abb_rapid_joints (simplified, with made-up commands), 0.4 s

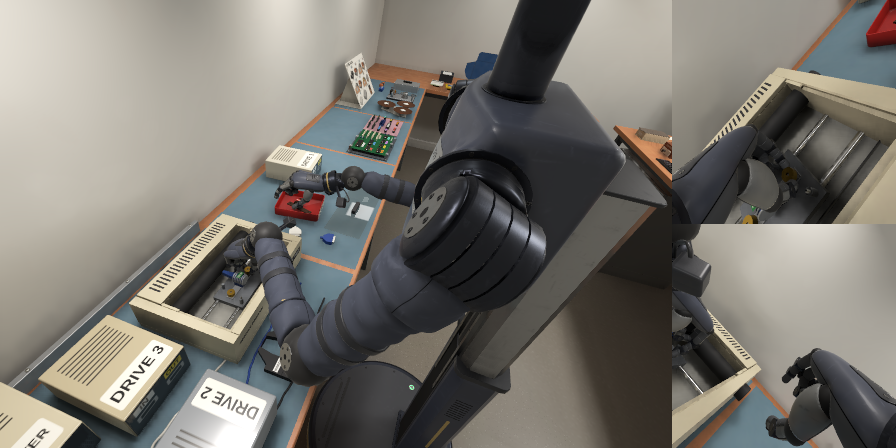R joints -15 21 -2 114 32 -26 -18, 503 -229 180, 56 10 -82, 77 31 56, 32, tips 15 15 124, 15 79 125, 6 43 74, -10 41 66, -21 39 59. L joints 24 6 -52 80 0 -61 38, 525 -27 62, 0 0 -100, -96 27 0, 8, tips 15 -30 124, 16 -60 125, 7 -45 70, -10 -41 63, -21 -41 56. Torso joints 864. Base. Camera 130 491 764, 21 -74 -63, -93 -35 10
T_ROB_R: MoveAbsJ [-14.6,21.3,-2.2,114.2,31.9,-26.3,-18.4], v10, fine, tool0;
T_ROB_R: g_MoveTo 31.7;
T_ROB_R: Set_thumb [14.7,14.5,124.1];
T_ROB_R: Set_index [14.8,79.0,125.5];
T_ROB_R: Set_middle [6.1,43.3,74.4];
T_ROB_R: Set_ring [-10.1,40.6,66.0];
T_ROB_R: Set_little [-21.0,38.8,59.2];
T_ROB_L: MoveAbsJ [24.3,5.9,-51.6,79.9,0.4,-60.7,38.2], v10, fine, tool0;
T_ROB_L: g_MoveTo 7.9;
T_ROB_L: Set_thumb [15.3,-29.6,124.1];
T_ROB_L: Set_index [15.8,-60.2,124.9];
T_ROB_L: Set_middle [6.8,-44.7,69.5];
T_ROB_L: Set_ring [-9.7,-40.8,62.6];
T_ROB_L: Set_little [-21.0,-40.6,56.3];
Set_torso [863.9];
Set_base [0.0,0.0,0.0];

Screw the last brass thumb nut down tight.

T_ROB_R: MoveAbsJ [-14.6,21.2,-2.3,114.2,31.8,-26.3,-18.4], v10, fine, tool0;
T_ROB_R: g_MoveTo 32.0;
T_ROB_R: Set_thumb [14.7,14.6,124.1];
T_ROB_R: Set_middle [6.1,43.2,73.8];
T_ROB_R: Set_ring [-10.2,40.3,65.9];
T_ROB_R: Set_little [-21.0,38.9,58.8];
T_ROB_L: MoveAbsJ [24.3,5.9,-51.6,79.9,0.5,-60.7,38.1], v10, fine, tool0;
T_ROB_L: g_MoveTo 0.0;
T_ROB_L: Set_thumb [11.9,-47.0,120.2];
T_ROB_L: Set_index [18.7,-43.5,119.1];
T_ROB_L: Set_middle [6.8,-44.8,68.9];
T_ROB_L: Set_ring [-9.8,-40.7,61.9];
T_ROB_L: Set_little [-20.7,-40.6,56.4];
